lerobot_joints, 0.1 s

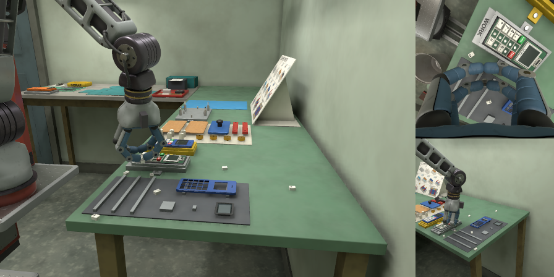R joints 7 12 121 11 54 -46, 721 -8 875, -10 16 -98, 84 54 0, 0, tips 18 -8 130, 18 6 130, -18 10 131, -18 -10 131. Torso joints 263. Base. Camera 964 -663 1141, -11 95 -31, 99 12 0
{"j1.pos": 6.6, "j2.pos": 12.2, "j3.pos": 120.8, "j4.pos": 10.7, "j5.pos": 54.3, "j6.pos": -45.9, "grip.pos": 0, "thumb_x.pos": 18.4, "thumb_y.pos": -7.8, "thumb_z.pos": 129.9, "index_x.pos": 18.4, "index_y.pos": 5.5, "index_z.pos": 130.1, "middle_x.pos": -18.4, "middle_y.pos": 10.1, "middle_z.pos": 131.3, "ring_x.pos": -18.4, "ring_y.pos": -10.4, "ring_z.pos": 131.3, "t1.pos": 262.6, "forward.pos": 0.0, "left.pos": 0.0, "turn_left.pos": 0.0}

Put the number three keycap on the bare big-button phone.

{"j1.pos": 4.2, "j2.pos": 14.3, "j3.pos": 118.3, "j4.pos": 7.5, "j5.pos": 59.6, "j6.pos": -65.2, "grip.pos": 0, "thumb_x.pos": 18.4, "thumb_y.pos": -7.2, "thumb_z.pos": 129.5, "index_x.pos": 18.4, "index_y.pos": 4.0, "index_z.pos": 129.0, "middle_x.pos": -18.4, "middle_y.pos": 5.8, "middle_z.pos": 129.4, "ring_x.pos": -18.4, "ring_y.pos": -6.3, "ring_z.pos": 129.4, "t1.pos": 262.6, "forward.pos": 0.0, "left.pos": 0.0, "turn_left.pos": 0.0}
